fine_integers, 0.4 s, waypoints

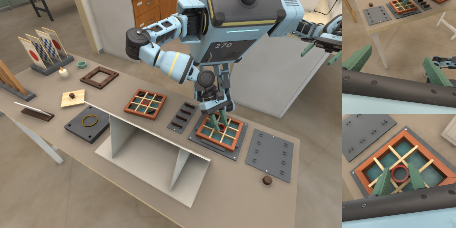R 571 -213 45, 66 26 -71, 36 -93 0, 38. L 369 297 198, 36 -78 -52, -93 -32 -17, 110. Base. Camera 970 -506 623, -65 12 -75, 17 98 1
57116,-21255,4496,-27320,-5141,-11279,3757,36947,29676,19833,18856,-14918,12067,11000,0,0,0

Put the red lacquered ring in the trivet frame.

57131,-21256,4524,-27320,-5139,-11286,5357,36943,29673,19867,18853,-14922,12067,11000,-16,-4,0
